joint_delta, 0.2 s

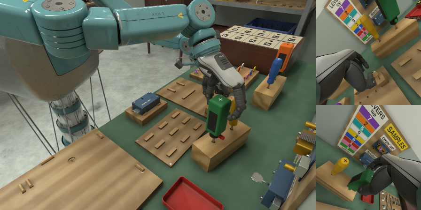R joints 84 2 -82 45 37 -83 80, 667 -120 1002, 0 -7 -100, 81 -58 4, 59, tips 15 10 124, 21 84 126, 4 84 126. L joints 50 8 -39 59 27 -50 6, 647 84 880, 11 -4 -99, -92 38 -12, 9, tips 17 -30 106, 18 -64 108, 6 -43 74. Torso joints 364. Base. Camera 646 -538 1317, -27 74 -61, 95 32 -3

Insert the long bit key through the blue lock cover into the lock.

R500500500500500500500501t500500501i500500500m500501500 L496498499493499509498501t500500500i500500500m500500500 B500500500
